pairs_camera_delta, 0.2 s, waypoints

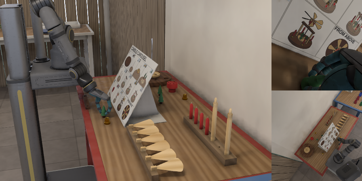R -145 95 1420, 2 94 34, 96 8 -27, 15, tips 13 25 104, 20 53 105, 5 53 106. Base. Camera 594, -2 -94 -34

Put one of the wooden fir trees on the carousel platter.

position x=+2 y=-39 z=-12 grip=-15 thumb thumb_x=+0 thumb_y=+7 thumb_z=-2 index index_x=-1 index_y=-2 index_z=-1 middle middle_x=+0 middle_y=-5 middle_z=-2 | base forward=+0 left=+1 turn_left=+0.0
